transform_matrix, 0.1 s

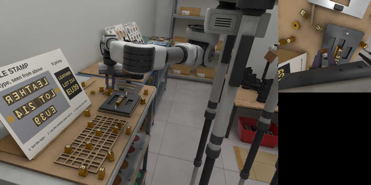R 639 21 97, 0 0 -100, -89 -46 0, 17. Base. Camera 268 891 502, 22 -88 -42, -96 -27 6
matrix: 0.457 -0.890 -0.003 0.639 -0.890 -0.457 0.004 0.021 -0.005 0.001 -1.000 0.097; gripper: 0.017
base: 0.000 0.000 0.000

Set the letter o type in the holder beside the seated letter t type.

matrix: 0.172 -0.985 -0.001 0.596 -0.985 -0.172 0.004 0.001 -0.004 0.000 -1.000 0.090; gripper: 0.000
